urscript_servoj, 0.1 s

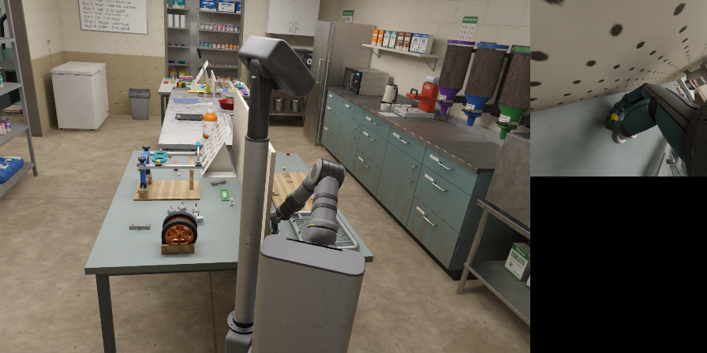R joints -2 43 20 98 39 15 -78, 516 229 16, 0 0 -100, 57 82 0, 9, tips 13 27 104, 18 48 105, 4 48 105. Torso joints 582. Base. Camera -815 -46 831, 90 21 -38, 26 -96 8
servoj([-0.0330, 0.7592, 0.3575, 1.7040, 0.6863, 0.2686, -1.3612])
rq_move(228)
set_thumb([0.013, 0.027, 0.104])
set_index([0.018, 0.048, 0.105])
set_middle([0.004, 0.048, 0.105])
set_torso([0.582])
set_base([0.000, 0.000, 0.0000])

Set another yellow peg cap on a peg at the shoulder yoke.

servoj([-0.0472, 0.6868, 0.3221, 1.7110, 0.6709, 0.3319, -1.3144])
rq_move(255)
set_thumb([0.014, 0.038, 0.101])
set_index([0.017, 0.041, 0.103])
set_middle([0.003, 0.045, 0.103])
set_base([0.000, 0.000, 0.0001])
